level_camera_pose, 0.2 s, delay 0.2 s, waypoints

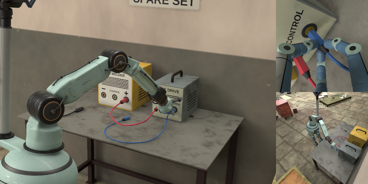R 202 759 1928, 36 66 66, -32 75 -57, 13, tips 0 -17 145, 13 5 145, -12 5 145. Camera 840, 1 32 95, 100 -2 0
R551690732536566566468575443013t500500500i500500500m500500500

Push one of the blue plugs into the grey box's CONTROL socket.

R552690734536566566468575443000t500505498i484494491m517494490
